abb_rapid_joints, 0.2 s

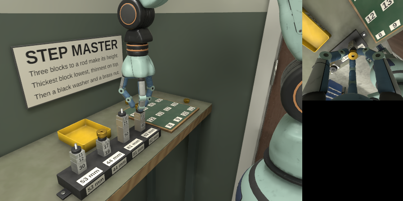R joints -5 7 120 -1 44 165, 376 34 104, 0 0 -100, -94 -35 0, 24, tips 0 -19 146, 18 10 147, -17 10 146. Torso joints 271. Base. Camera 12 482 354, 54 -75 -38, -82 -58 -1
MoveAbsJ [-5.0,7.4,120.3,-0.7,44.2,165.0], vmax, fine, tool0;
g_MoveTo 23.7;
Set_thumb [0.0,-19.2,146.0];
Set_index [17.6,10.5,147.0];
Set_middle [-17.4,9.6,146.2];
Set_torso [271.3];
Set_base [0.0,0.0,0.0];

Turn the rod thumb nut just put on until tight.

MoveAbsJ [-4.9,7.4,120.3,-0.6,44.3,145.7], vmax, fine, tool0;
g_MoveTo 29.7;
Set_thumb [0.0,-22.6,146.1];
Set_index [20.6,11.9,147.0];
Set_middle [-20.0,11.1,146.2];
Set_base [-0.1,0.2,0.0];
